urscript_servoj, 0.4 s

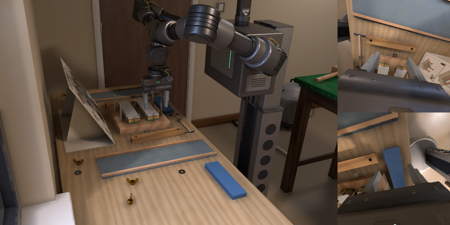R joints 110 32 -116 142 -67 -1 103, 360 -220 71, 0 0 -100, -100 -5 0, 74. L joints 117 18 -112 111 -69 19 95, 482 133 151, 1 0 -100, 100 6 1, 74. Torso joints 718. Base. Camera 817 1257 661, -30 -86 -42, -95 32 2
servoj([1.9237, 0.5516, -2.0233, 2.4711, -1.1778, -0.0116, 1.8001]) # right
rq_move(84) # right
servoj([2.0437, 0.3165, -1.9489, 1.9347, -1.2038, 0.3346, 1.6514]) # left
rq_move(84) # left
set_torso([0.718])
set_base([0.000, 0.000, 0.0000])

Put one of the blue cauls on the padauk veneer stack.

servoj([1.9135, 0.5431, -2.0244, 2.4723, -1.1769, -0.0231, 1.8086]) # right
servoj([2.0459, 0.3315, -1.9507, 1.9469, -1.2090, 0.3366, 1.6465]) # left
set_base([0.000, 0.000, 0.0002])
